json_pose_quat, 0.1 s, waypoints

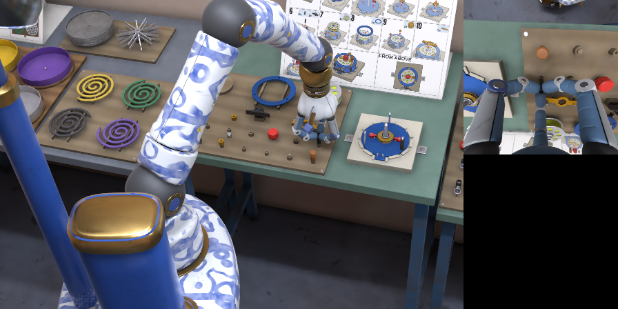R 422 -308 30, 1 -1 -100, 70 72 0, 5, tips 0 -10 132, 10 6 131, -9 5 131. Base. Camera -878 -301 1317, 69 11 -71, 5 -99 -10
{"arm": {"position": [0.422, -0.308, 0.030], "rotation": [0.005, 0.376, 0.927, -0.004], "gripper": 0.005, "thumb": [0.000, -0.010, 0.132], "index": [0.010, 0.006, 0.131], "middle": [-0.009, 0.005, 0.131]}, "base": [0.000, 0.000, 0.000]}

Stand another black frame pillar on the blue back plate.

{"arm": {"position": [0.422, -0.309, 0.044], "gripper": 0.000, "thumb": [0.000, -0.006, 0.129], "index": [0.005, 0.003, 0.128], "middle": [-0.003, 0.002, 0.128]}, "base": [0.001, 0.000, 0.000]}
